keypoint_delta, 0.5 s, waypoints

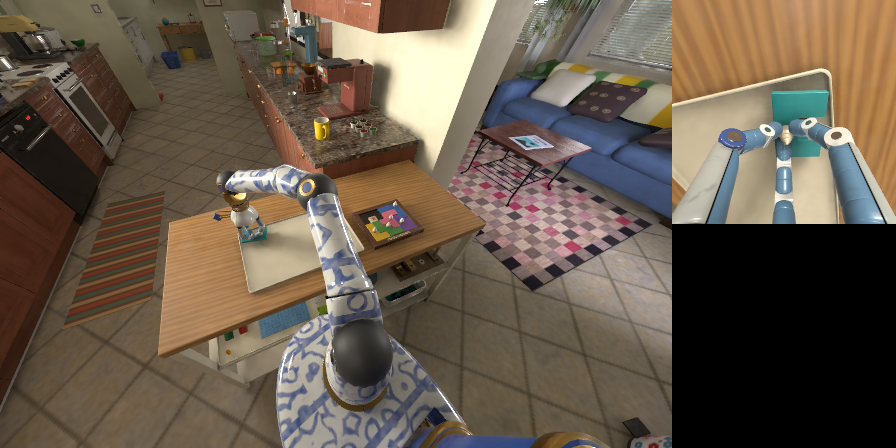R -324 671 557, 0 100 -1, 33 1 95, 11, tips 0 -11 146, 13 7 146, -13 8 146. Base. Camera 713, 0 74 68, 100 0 0

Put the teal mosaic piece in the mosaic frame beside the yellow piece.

R572444521512500509488500489t500508496i489494494m511493494 B500500500
